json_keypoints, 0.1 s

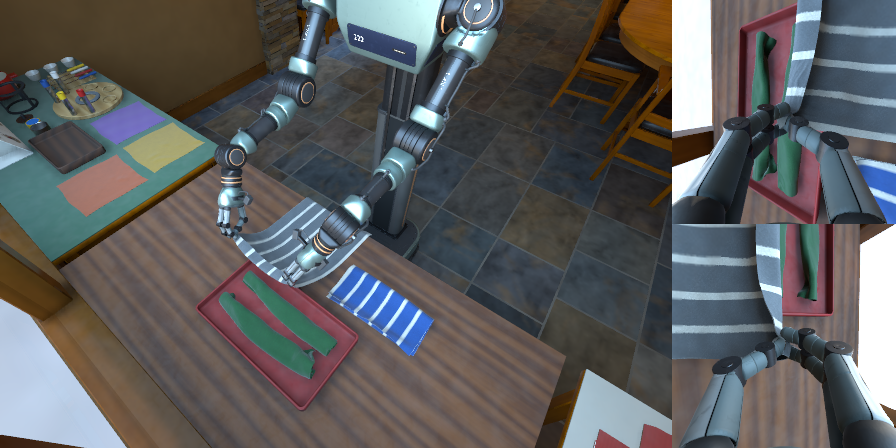R 692 -115 904, 50 34 -80, 85 0 53, 0, tips 0 -4 142, 12 4 144, -12 7 144. L 700 133 910, 50 -34 -80, -85 0 -53, 0, tips 0 2 145, 12 -1 147, -12 -1 146. Base. Camera 976 508 1724, -49 -38 -78, -62 79 0
{"right": {"points": [632.8, -155.9, 1000.2, 683.8, -114.7, 899.2, 700.8, -114.7, 909.7], "thumb": [0.0, -4.4, 141.9], "index": [11.5, 4.2, 144.2], "middle": [-11.5, 6.7, 144.5]}, "left": {"points": [639.8, 173.9, 1005.4, 691.6, 133.0, 904.7, 708.5, 133.1, 915.4], "thumb": [0.0, 2.4, 144.7], "index": [11.5, -1.3, 146.7], "middle": [-11.5, -0.6, 146.1]}, "base": [0.0, 0.0, 0.000]}

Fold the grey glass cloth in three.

{"right": {"points": [632.9, -156.0, 1000.1, 683.9, -114.8, 899.1, 700.9, -114.8, 909.7], "thumb": [0.0, 7.5, 135.2], "index": [11.5, -5.2, 139.2], "middle": [-11.5, -4.9, 139.2]}, "left": {"points": [639.7, 173.8, 1005.4, 691.5, 133.0, 904.6, 708.4, 133.0, 915.3], "thumb": [0.0, -17.2, 132.5], "index": [11.5, 15.4, 137.5], "middle": [-11.5, 14.5, 137.9]}}
